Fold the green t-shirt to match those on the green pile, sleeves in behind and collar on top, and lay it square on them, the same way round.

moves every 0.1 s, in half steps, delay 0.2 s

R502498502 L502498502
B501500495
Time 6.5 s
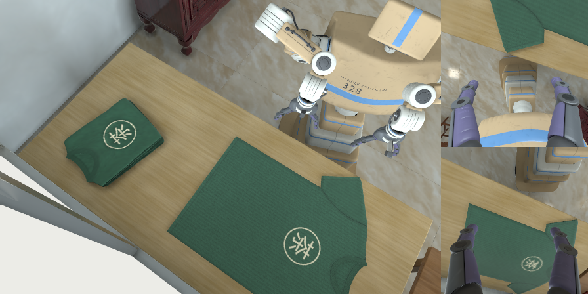C567 R569771393500600500597500477126t500426646i500574647e541697441 L640777369500600500403500523126t500575646i500426647e694701386

B504499482
B507498465
B509497450
B512496440
B513496435
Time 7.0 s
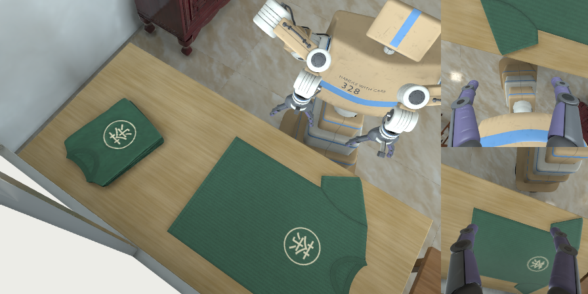C567 R564771397500600500595500469126t500426646i500574647e539697445 L633777368500600500405500530126t500575646i500426647e689701382

B513496434
B511497440
B510497450
B507498464
R504496500 B504499482
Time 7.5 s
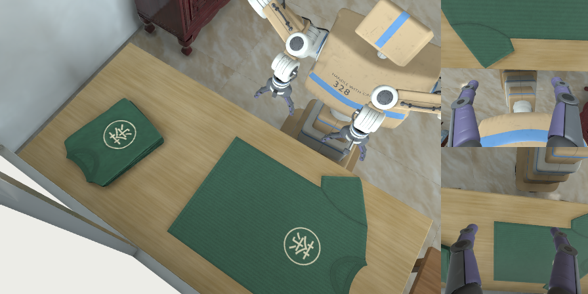C567 R549771413500600500586500448126t500426646i500574647e536697466 L609777369501600500414500551126t500575646i500426647e668701370

hold
hold
L504498500
hold
hold
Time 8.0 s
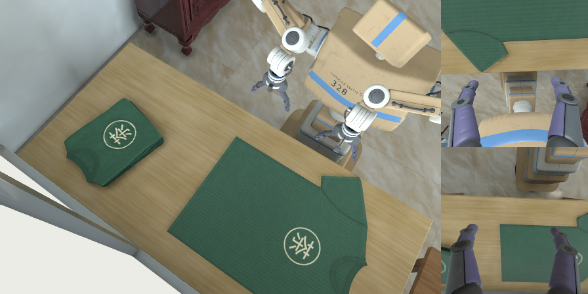C567 R547771416500600500583500444126t500426646i500574647e536697471 L605777370500600500417500556126t500575646i500426647e661701367

hold
hold
B504500500
B513499500
B524497500
B531496500
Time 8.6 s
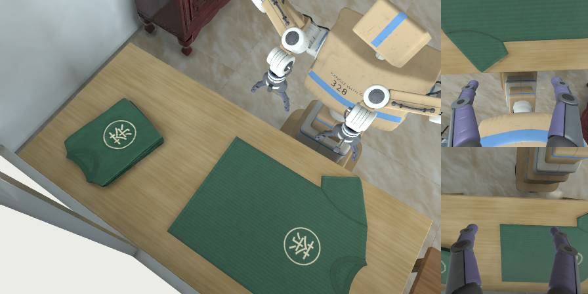C567 R546771416500600500583500444126t500426646i500574647e536697471 L604777370500600500417500556126t500575646i500426647e661701367

B532496500
B529497500
B522498500
B511499500
hold
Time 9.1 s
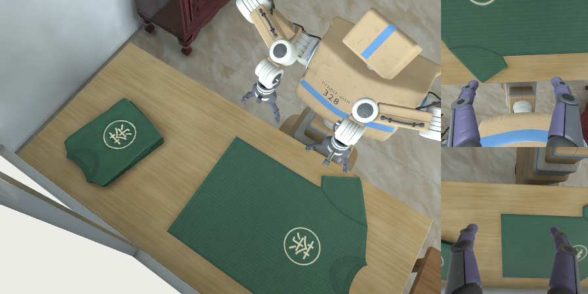C567 R536771404500600500583500444126t500426646i500574647e526697459 L594778358501600500417500556126t500575646i500426647e651701355

hold
hold
hold
hold
hold
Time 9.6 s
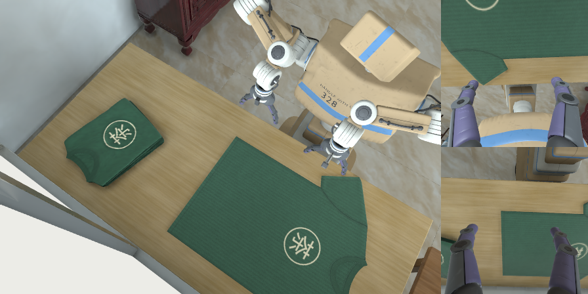C567 R535771403500600500583500444126t500426646i500574647e524697458 L593777356500600500417500556126t500575646i500426647e649701353

hold
R494496502500502502500 L508498496500496500500t500499500i500501500
R484496504 L512500488500490500500t500498500i500502500
R474496503500504504500 L517500480500484500500t500494502i500509503
R464496505498506506500 L521500475500480500500t500496500i500504500e518494491
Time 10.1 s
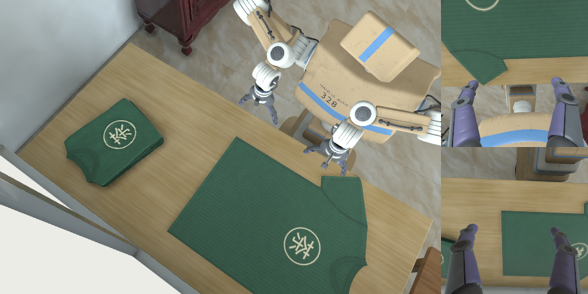C567 R534771403500600500583500444126t500426646i500574647e524697457 L593777356500600500416500555126t500574646i500426647e650701353

R454496507498506508500 L525500469500476500500t500495501i500508502
R446494508498508508500 L529500465500472500500t500488503i500518504
R438494508498508508500 L533502459500466500500t500498499i500501499
R432494508498510510500 L535502455500464500500t500500498i500498497
R432494510498510512500 L535502455498464500500t500502497i500494496e527502481
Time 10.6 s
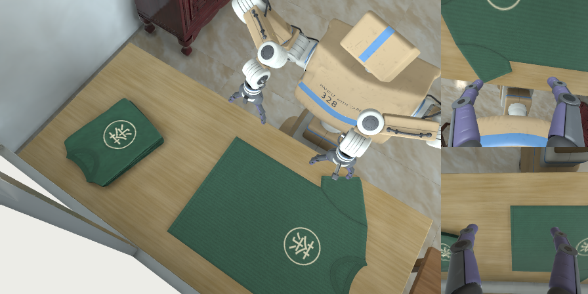C567 R523771404495600499580503440126t500426646i500574647e523698460 L598778348500600501407500537112t500566648i500437649e655700349

R430494510498510512500 L535502453498464500500t500498499i500499498e528498487
R430494510498510510500 L535502455500464500500t500495500i500503500e526500485
R432494508500510510500 L535502455500464500500t500495501i500505501
R434494508500510512500e500500490 L535502455498464500500t500488501i500518502
R432494508498510512500e500502492 L537502453500462500500t500497500i500504500
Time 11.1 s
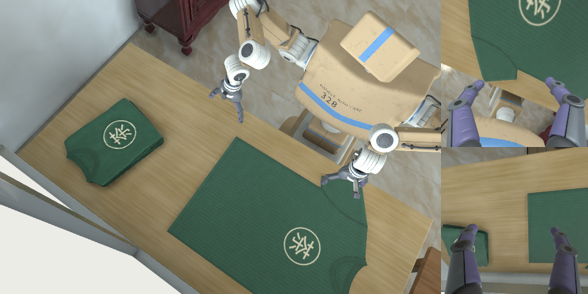C567 R503770406488599498573508433126t500426646i500574647e521700461 L607779335500600501400500504109t500563646i500438647e663701343

R432492508498508510500 L535502455500464500500i500502499
R432494510498510510500 L533502457498464500500t500497499i500500498
R432494510498510512500 L533502457498464500500t500494499i500502499e514502490
R432494510498510512500 L535502455500464500500t500492500i500504500e514498496
R434494508498510510500 L535500455500466500500t500497500i500505500
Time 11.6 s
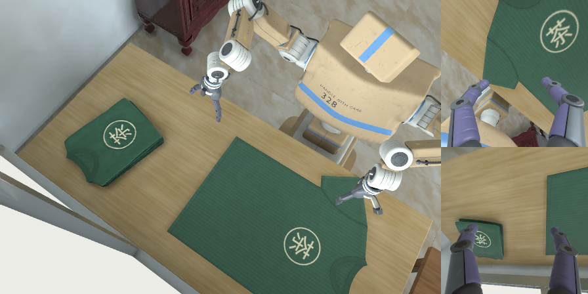C567 R483769408479598498566512426126t500426646i500574647e520701459 L616780323500600500405500470093t500556646i500446647e670703337

R434496506498510510500 L535502455500464500500t500493500i500505500
R430496506496508512500 L535502455498462500500t500499500i500505500
R432496508496508512500 L535502455498464500500t500494500i500505500
R438494510498510512500 L533502459500468500500t500499500i500505500
R440494508498510510500 L531502461500468500500t500493500i500505500
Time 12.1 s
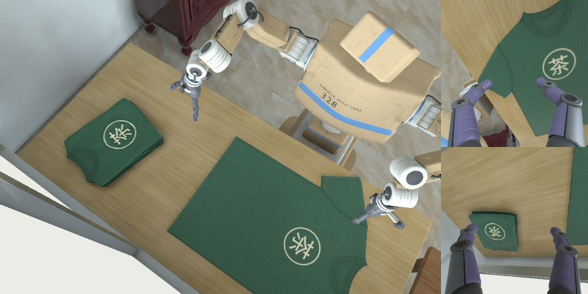C567 R464769410471596498558516420126t500426646i500574647e516706455 L624781310500600500421500439077t500546646i500453647e675704335

R450494506500506508500 L525502467500472500500t500498500i500505500
R460496507500506508500 L523500473498478498500t500496500i500505500
R472496505 L519500481498484498500t500496500i500507500
R480494503498504506500 L512500488500488500500t500487498i500517497
R492496502 L508498494t500496500i500506500
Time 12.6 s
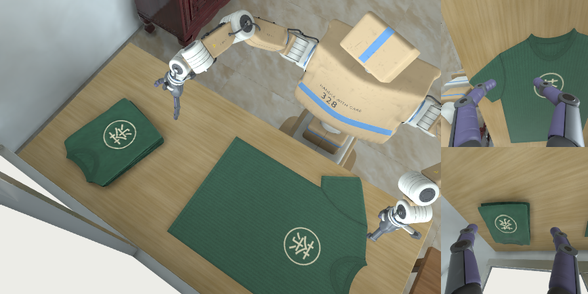C567 R448768412464593499551519416126t500426646i500574647e513711448 L631782300500600500440500420065t500542646i500460647e677707332

Lt500502500i500496500
hold
R504496502
hold
hold
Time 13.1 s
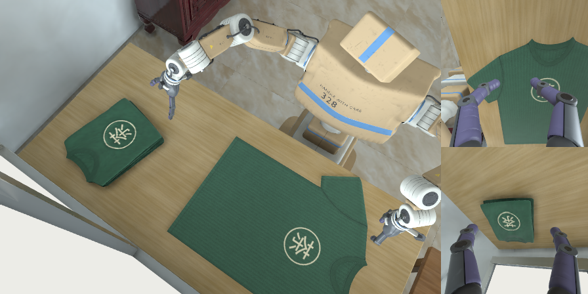C567 R445768413462592499549519415126t500426646i500574647e513712447 L633782298500600500444500417056t500537646i500464646e677707332

hold
L504498502
hold
L504498502
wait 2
R510498498502496498500t500501500i500499500 L504500502
R518498495504490498500t500502500 L504504502
R526498489504484496500t500506502i500491503 L504508500
R534500485506480494500t500504500i500496500 L504510500i500500501
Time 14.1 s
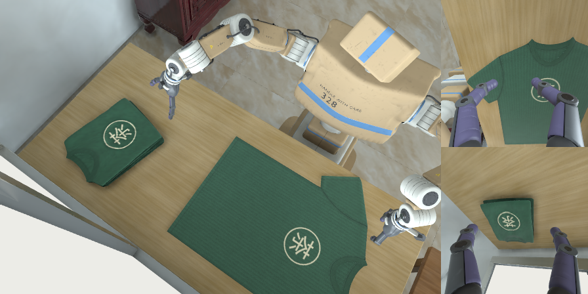C567 R445768412462593499550519416126t500426646i500573647e513712446 L633782298500600500444500417060t500538646i500462646e677707332

R541502481508474494500t500505501i500493502 L504514500
R545506481508470494500t500511503i500482504 L504516500i500501500
R547510479508468492500t500502499i500499498 L504520500
R547512479506468492500t500500498 L504522500t500499500
R547514477506468492500t500498497i500506496 L504522498
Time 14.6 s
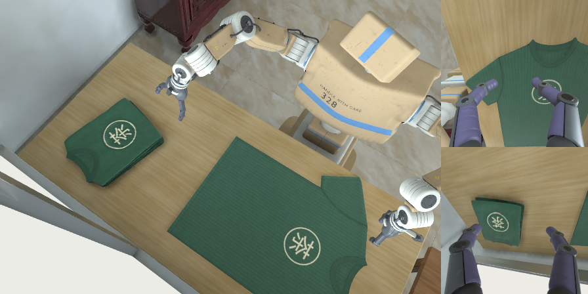C567 R454769408466594497567522429113t500434648i500564649e514710448 L633786298500600500444500417060t500539646i500462647e678709330

R545516479508468492500t500502499i500500498 L504522500
R543518481508468492500t500505500i500496500 L504524500
R543518481508468494500t500506501i500494501 L504526500t500499500i500501500
R543520481508468494500t500514501i500481502 L504524498
R543522481508468492500t500502500i500496500 L504524498
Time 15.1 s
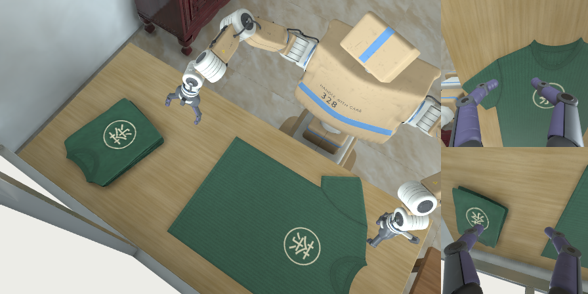C567 R465774401474596495586521454108t500437646i500562646e514710448 L634793297500600500444500417058t500538646i500463646e679712327

R541524483508468492500t500499499i500498499 L504524498
R539524483506470492500t500502499i500500499e504502484 L504524500t500499500i500501500
R539524481506470492500t500502501i500492500 L504524500
R539526483508468494500t500503500i500497500 L504524500
R539528483508468494500t500504500i500497500 L504524500
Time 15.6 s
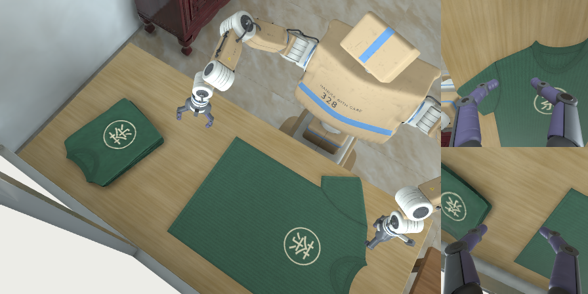C567 R476781396481598496597518483093t500444646i500553647e514711447 L634800297500600500444500417057t500537646i500464646e680716325

R537526483506468492500t500504499i500497499 L504522498t500499500i500502500
R536528485506468492500 L504524500i500501500
R534528485506468494500t500503500i500496500 L504524500
R534532485504466494500t500503500i500497500 L504524500
R534534485502466496500t500504500i500496500 L504524498
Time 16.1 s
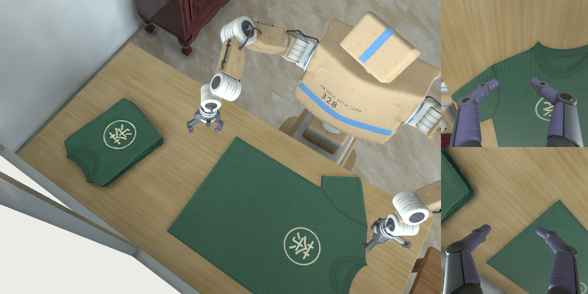C567 R485788391488599499598512514080t500450646i500546646e514712442 L635807296500600500444500417055t500536646i500465647e680720323

R534538487502468496500t500503500 L502524500
R532540487502468496500t500503500i500496500 L502524500
R530544489500466494500t500503500 L504522500
R530548489500466494500t500503500i500496500 L504522498t500499500i500501500
R530550489502468496500t500505500e489534480 L504522500e498526488
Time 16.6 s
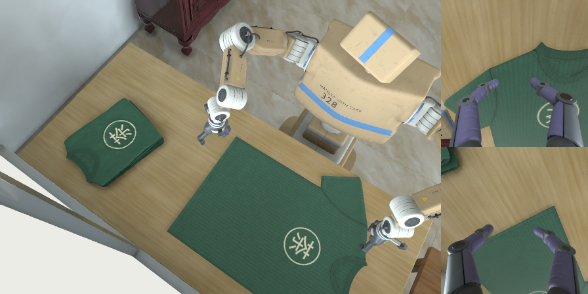C567 R494799387492600500590507544071t500454646i500542646e513716439 L635814295500600500444500417054t500536646i500465647e680724321

R530552487502468496500t500505500i500496500e489540478 L502522500e498528488
R528554489500468496500t500505500e489542478 L502520500
R526554491500468496500t500505500i500497500e489544480 L502516500t500499500i500502500
R524548493500470496500i500495500 L502512500i500501500
R520540495500476496500t500509499i500485498 L504512500e498518494
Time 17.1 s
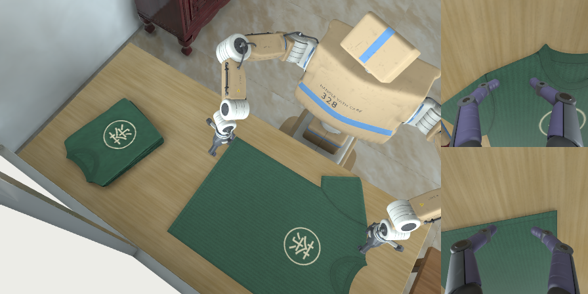C567 R502813383497600500572503569060t500461646i500537647e510724435 L636821295500600501444501417053t500535646i500465647e681729318

R516530496500482498500t500503500i500495500 L504508502
R510520498500488498500t500500501i500502500e500520486 L502504502
R506510500t500497501e498518492
R502500502500498500500t500498500 L500498502
hold
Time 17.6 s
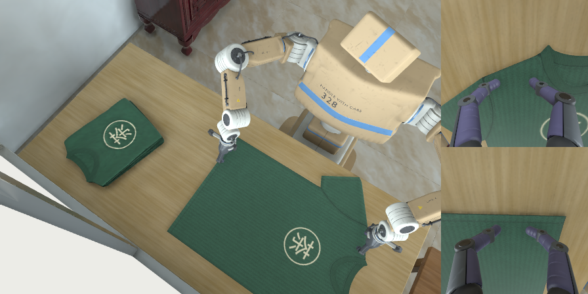C567 R507824381500600500556500583045t500467646i500529646e509731431 L636824294500600500444500417051t500534646i500466647e681732317

hold
R502498502
hold
hold
R502496502 L500496502
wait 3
R502500502 L502502502
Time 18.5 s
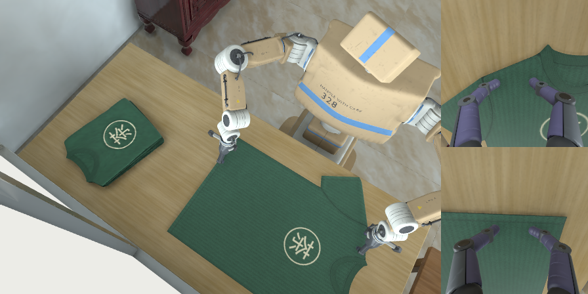C567 R507824381500600500556500583052t500465646i500533646e509732431 L636824294500600500444500417051t500534646i500466647e681732317

R502504502 L502504504
R500508502 L500508502
R500508504 L500508502
R500510504 L500510502
R502510502 L502510504
R502508502 L502508504
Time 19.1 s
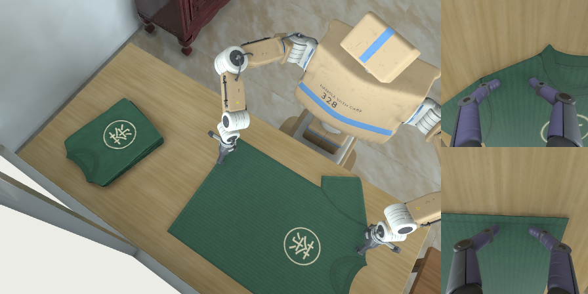C567 R507826381500600500556500583052t500465646i500533646e509733431 L635826294500600500444500417051t500534646i500466647e680733317

R502506502 L502506502
R500502502
hold
Lt500501500
Ri500501501 Li500499500
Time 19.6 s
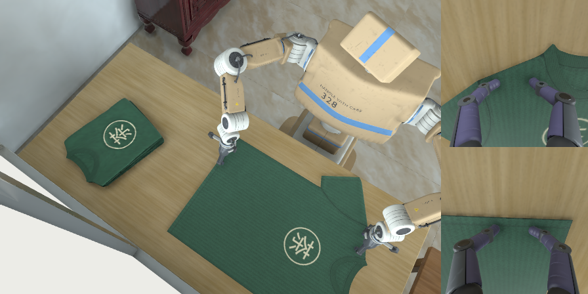C567 R507829381500600500556500583052t500465646i500533646e508734430 L636829294500600500444500417051t500534646i500466647e680735317

hold
R502500502 L500500502
Rt500501500i500499500 Li500501500
Rt500506499i500492499 Lt500494499i500509498
R500502502t500511498i500484497 Lt500488498i500518496
Rt500513497i500481495 L502500502t500484496i500523494
Rt500509498i500488497 Lt500489498i500515497
Rt500505500i500496500 Lt500494500i500506500
Ri500501502 Li500499502
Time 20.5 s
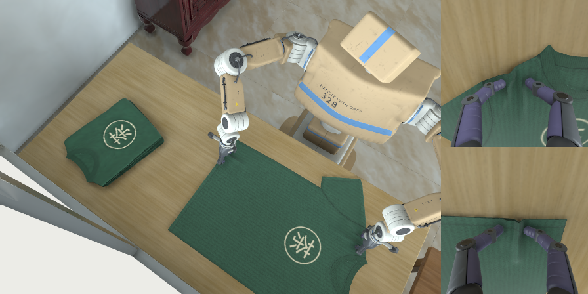C567 R506829381500600500556500583030t500474644i500521644e508735430 L635829294500600500444500417027t500524644i500481643e680735317

Rt500500501i500502502 Lt500500501i500497502
Rt500498501i500504502 Lt500503501i500495502
Rt500494501i500509502 Lt500507502i500489503
Rt500492502i500512502 Lt500510502i500486503
Rt500492501i500511501 Lt500510502i500488502
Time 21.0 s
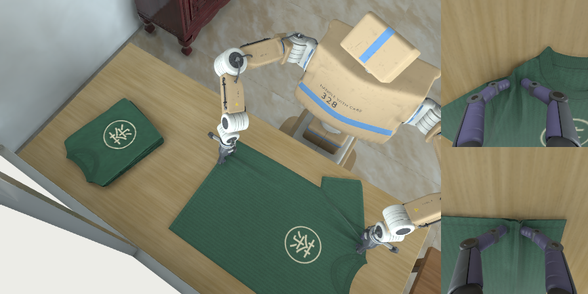C567 R506829381500600500556500583024t500478645i500519645e508735430 L636829294500600500444500417020t500520644i500483644e680735317

Rt500493501i500510501 Lt500509501i500491501
Rt500494501i500508501 Lt500507501i500493501
Ri500506501
R502500502t500498501i500502501 Lt500502500i500499500
Rt500507499i500490499 Lt500495499i500508498
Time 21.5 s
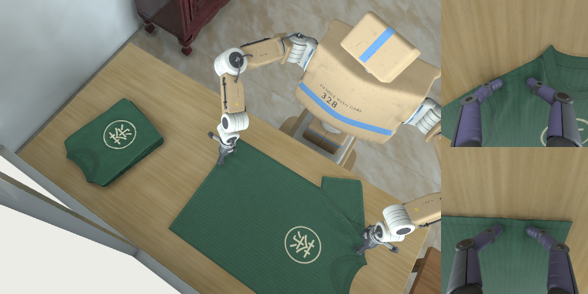C567 R506829381500600500556500583044t500469646i500530646e508735430 L636829294500600500444500417043t500531646i500471646e680735317

Rt500516496i500478494 Lt500489498i500516496
Rt500522493i500469489 Lt500484496i500522493
Rt500517495i500477492 Lt500485496i500520494
Rt500507499i500492499 Lt500492498i500510498
Rt500501502i500501503 Lt500498500i500502501
Rt500498502i500505503 Lt500502502i500495503
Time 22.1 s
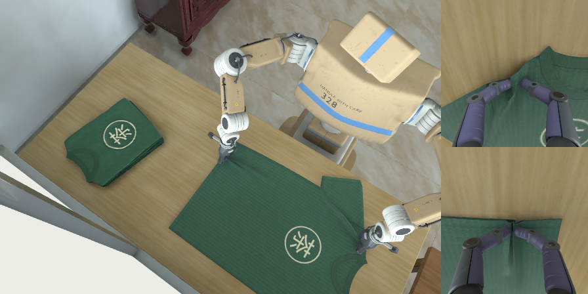C567 R507829381500600500556500583001t500488641i500505639e508735430 L635829294500600500444500417009t500516642i500490641e680735317

Rt500492503i500512505 Lt500507503i500488504
Rt500488503i500516505 Lt500510503i500485505
Rt500489503i500514504 Lt500509503i500487504
Rt500491502i500510502 Lt500508502
Rt500493501i500508501 Lt500506502
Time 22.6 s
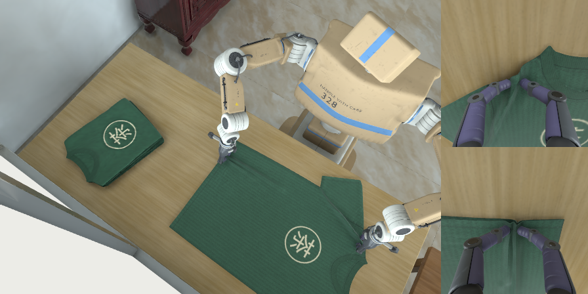C567 R507829381500600500556500583016t500482644i500515645e508735430 L636829294500600500444500417019t500519644i500484645e680735317

Rt500494501 Lt500505501i500497500
Rt500498501i500502501 Lt500502501i500501500
Rt500507499i500491498 Lt500496499i500506498
Rt500515496i500479494 Lt500492498i500513497
Rt500522492i500470487 Lt500488496i500517494
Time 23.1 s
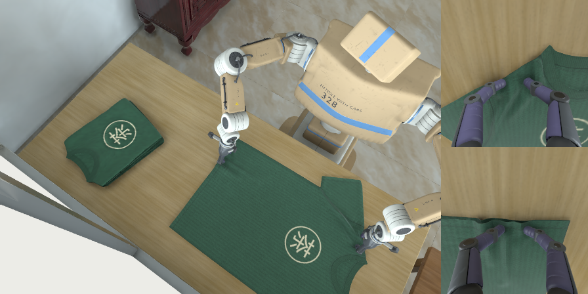C567 R507829381500600500556500583032t500475646i500524646e508735430 L636829294500600500444500417030t500524646i500477646e680735317

Rt500514495i500480492 Lt500491498i500512497
Rt500506498i500492497 Lt500496499i500505499
Rt500502500i500498500 Lt500500501i500498502
Rt500496502i500507503 Lt500501502
Rt500492503i500513505 Lt500502502i500496503
Rt500491503i500514505 Li500496502
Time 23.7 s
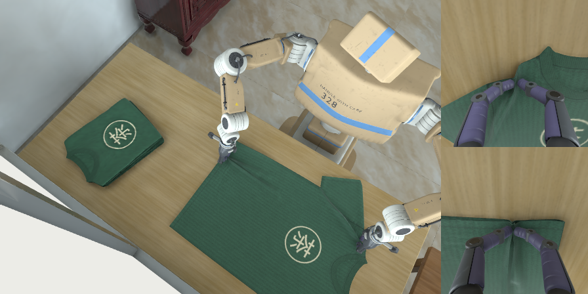C567 R507829381500600500556500583001t500488643i500506641e508735430 L636829294500600500444500417005t500513643i500492643e680735317

Rt500492503
Rt500497501i500502501 Lt500501501
Rt500503500i500495499 Lt500502501i500498501
Rt500507498i500489497 Lt500503501i500496501
Rt500508497i500487495 Lt500504501i500495501
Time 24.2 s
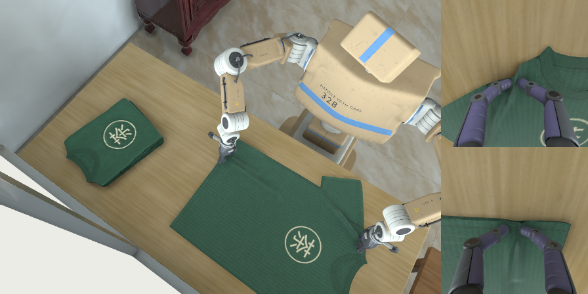C567 R507829381500600500556500583020t500481646i500518646e508735430 L636829294500600500444500417010t500514645i500488645e680735317

Rt500505499i500492498 Lt500505501i500495501
Rt500501500i500499500 Lt500505501i500496501
Rt500500501i500501501 Lt500502501i500499500
Ri500502501 Lt500497499i500506498
Rt500499501i500502502 Lt500492498i500513496
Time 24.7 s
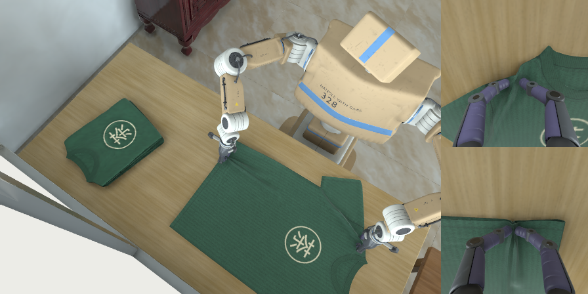C567 R507829381500600500556500583004t500488644i500508644e508735430 L635829294500600500444500417018t500517645i500483646e680735317

Rt500498501i500503502 Lt500487495i500519492
Rt500500501i500500501 Lt500487495i500518492
Rt500502500i500496499 Lt500489496i500514494
Rt500504499i500493498 Lt500488495i500516492
Rt500512495i500483492 Lt500482491i500525486
Rt500520490i500473484 Lt500481490i500527484
